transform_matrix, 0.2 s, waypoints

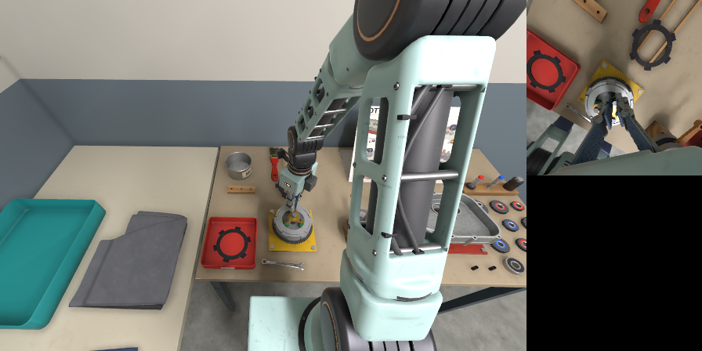R 396 50 121, 0 0 -100, 78 -63 -1, 9. Base. Camera -4 136 753, 63 1 -77, 2 -100 0
matrix: 0.627 0.779 -0.005 0.396 0.779 -0.627 0.003 0.050 -0.001 -0.005 -1.000 0.121; gripper: 0.009
base: 0.000 0.000 0.000

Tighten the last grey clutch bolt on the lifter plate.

matrix: 0.897 0.442 -0.004 0.398 0.442 -0.897 0.000 0.047 -0.003 -0.002 -1.000 0.121; gripper: 0.007
